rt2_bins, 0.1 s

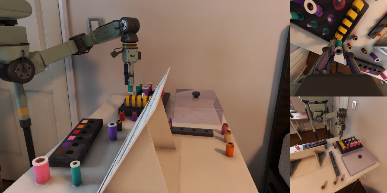R 678 159 160, 0 -1 -100, 50 -87 1, 22. Base. Camera 925 -797 377, -18 94 -28, 98 18 -1

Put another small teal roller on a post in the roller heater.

0 128 147 130 128 128 126 229 128 128 128
